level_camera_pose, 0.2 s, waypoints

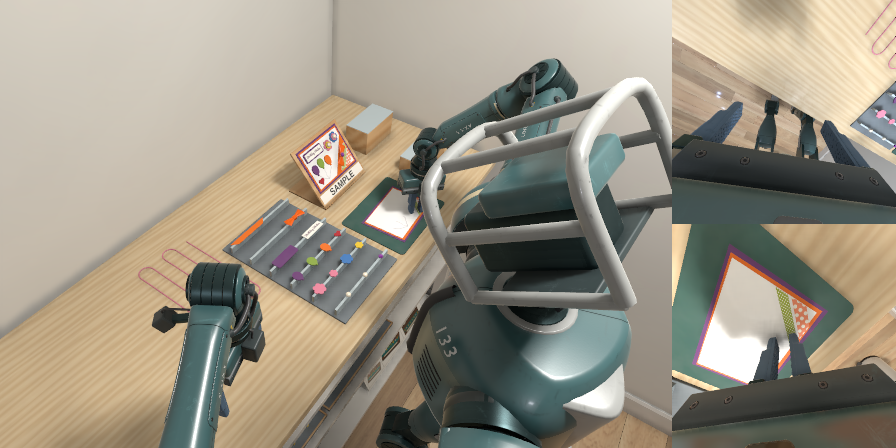R 235 904 956, -1 100 -1, 98 1 22, 16. L -131 691 362, 0 100 0, 29 0 96, 110. Base. Camera 920, 2 71 70, 100 -2 0
R559726489499600499598501522016 L467673341500600500529500596110 B500500500

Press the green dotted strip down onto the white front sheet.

R559728489499600499597501522016
